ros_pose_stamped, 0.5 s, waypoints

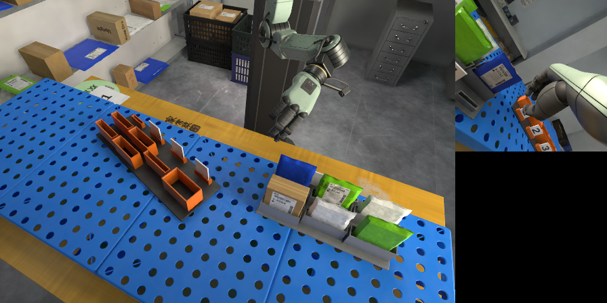R 514 85 258, 30 -46 -83, 93 -6 37, 21, tips 19 36 149, 31 76 150, 8 76 150, -13 48 80. Camera 1048 94 774, -62 -18 -76, -29 96 1
pose: {position: {x: 0.5138, y: 0.0848, z: 0.2585}, orientation: {x: 0.728, y: 0.621, z: -0.036, w: 0.287}}
gripper: {position: 0.0210}
thumb: {thumb_x: 0.0192, thumb_y: 0.0359, thumb_z: 0.1490}
index: {index_x: 0.0307, index_y: 0.0759, index_z: 0.1501}
middle: {middle_x: 0.0080, middle_y: 0.0763, middle_z: 0.1497}
ring: {ring_x: -0.0134, ring_y: 0.0482, ring_z: 0.0796}

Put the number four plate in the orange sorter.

pose: {position: {x: 0.5287, y: 0.2355, z: 0.2190}, orientation: {x: 0.683, y: 0.652, z: 0.005, w: 0.328}}
gripper: {position: 0.0208}
thumb: {thumb_x: 0.0194, thumb_y: 0.0366, thumb_z: 0.1489}
index: {index_x: 0.0307, index_y: 0.0754, index_z: 0.1501}
middle: {middle_x: 0.0080, middle_y: 0.0757, middle_z: 0.1497}
ring: {ring_x: -0.0134, ring_y: 0.0482, ring_z: 0.0790}
